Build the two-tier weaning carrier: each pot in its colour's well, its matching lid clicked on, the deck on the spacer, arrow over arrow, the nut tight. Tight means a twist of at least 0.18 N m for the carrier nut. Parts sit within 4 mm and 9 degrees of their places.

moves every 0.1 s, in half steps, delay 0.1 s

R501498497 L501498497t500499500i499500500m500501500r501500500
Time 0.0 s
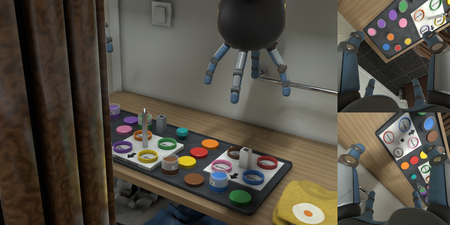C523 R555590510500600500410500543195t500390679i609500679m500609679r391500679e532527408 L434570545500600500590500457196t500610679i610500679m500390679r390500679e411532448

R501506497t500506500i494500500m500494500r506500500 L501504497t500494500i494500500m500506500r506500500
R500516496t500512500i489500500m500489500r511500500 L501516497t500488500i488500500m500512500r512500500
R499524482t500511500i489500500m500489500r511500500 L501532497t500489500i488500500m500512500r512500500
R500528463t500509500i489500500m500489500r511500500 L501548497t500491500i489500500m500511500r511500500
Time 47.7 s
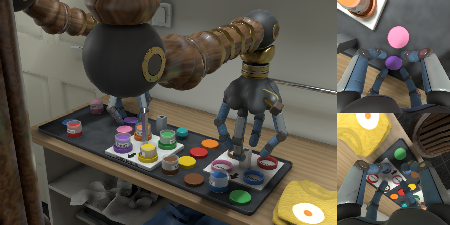C523 R548612460500600500414500551062t500459679i541500679m500541679r459500679e485535378 L470638559501600500425501434059t500540679i540500679m500462678r459499679e412524484

Lm499496501
hold
Lt500501500m499495501
L497508495m499495502r500501500
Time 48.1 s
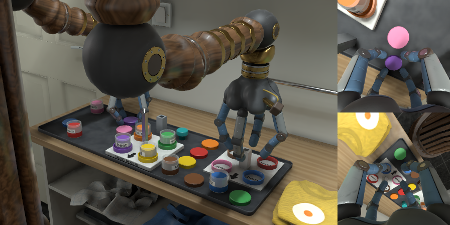C523 R548613460500600500414500551062t500459679i541500679m500541679r459500679e485535378 L470638559500600500425500434059t500540679i540500679m500462678r459500679e412523484

L497506495m499494502
L497502495t500501501
Lm499493503
Lt500502501
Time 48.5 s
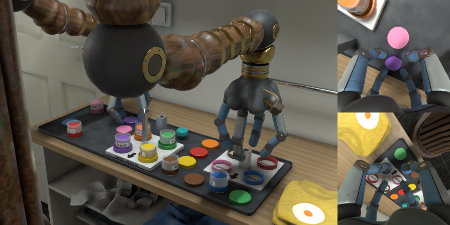C523 R548613460500600500414500551062t500459679i541500679m500541679r459500679e485535378 L470638559500600500425501434059t500540679i540500679m500461678r459500679e412524483

Lm499493503
hold
Lt500498500i498500500m500499501r502500500
Lt500492500i492500500m500504500r508500500
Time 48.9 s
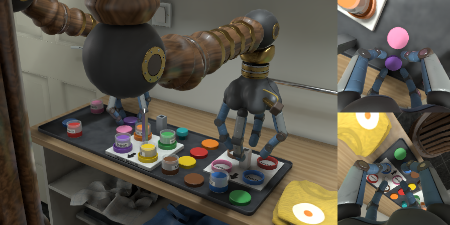C523 R548613460500600500414500551062t500459679i541500679m500541679r459500679e485535378 L470637559501600500425501434060t500540679i540500679m500461679r459500679e411524483

Lt500490500i489500500m500505500r511500500
Lt500495500i495500500m500506500r505500500
Lt500493499i495500500m500506500r505500500
Lt500499499i498500499m500501499r502499499
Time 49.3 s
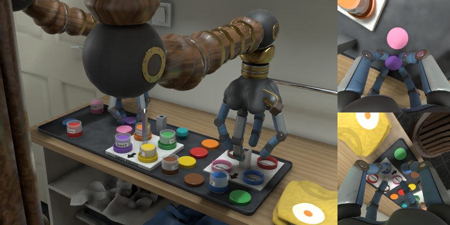C523 R548613460500600500414500551062t500459679i541500679m500541679r459500679e485535378 L470637559500600500425500434049t500533679i534501679m500466679r466502679e412524484

L499502498500500500500t500496499i493499498m500505498r506498498
Lt500493497i489499496m500509496r511498496
Lt500491496i486499494m500512495r513498494
L498502497
Lt500493497r513499495
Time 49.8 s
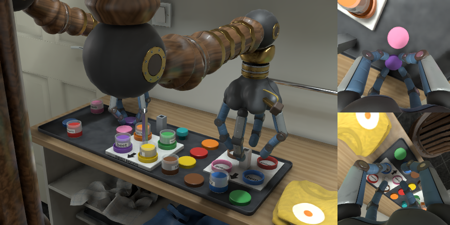C523 R549613460500600500414500551062t500459679i541500679m500541679r459500679e485535378 L470638559500600500425500434046t500531678i532501679m500466678r468501678e412524484

Lr512500495
hold
L498500497
L498488497
L497474495
L492454486500498500500
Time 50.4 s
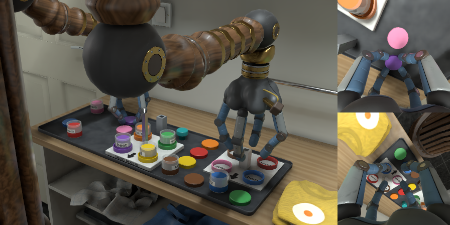C523 R549613460500600500414500551062t500459679i541500679m500541679r459500679e485535378 L470635559500600500425500434046t500531678i532500679m500466678r468501678e411525482

L486444470500496500500
L479444446500494500500
L471448425500490500500
L469454414500490500500
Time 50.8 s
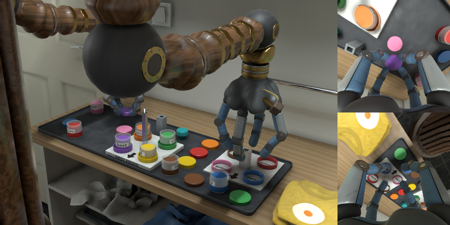C523 R548613460500600500414500551062t500459679i541500679m500541679r459500679e485535378 L466623548501600500428501430046t500531678i532500679m500466678r468501678e402531467

L473460409498490501500
L484462408500490503500
L496460407500490503500
L507458407498490501500
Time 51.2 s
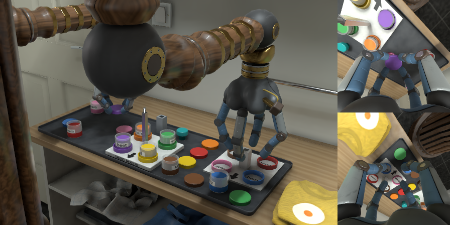C523 R548613460500600500414500551062t500459679i541500679m500541679r459500679e485535378 L462613528500600501434501425046t500531678i532500679m500466678r468501678e392535450

L519460408498490501500
L526466408498490501500
L526476413498490501500
L518500438497492500500i487498495
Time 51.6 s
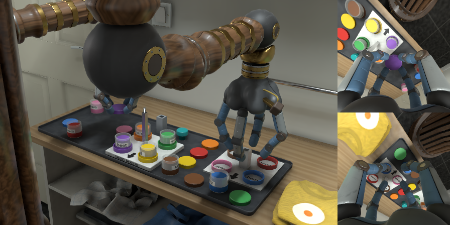C523 R549613460500600500414500551062t500459679i541500679m500541679r459500679e485535378 L468606508500600501440501420046t500531678i532500679m500466678r468501678e388535440

L508518470497494500500
L502516489
L499506498
hold
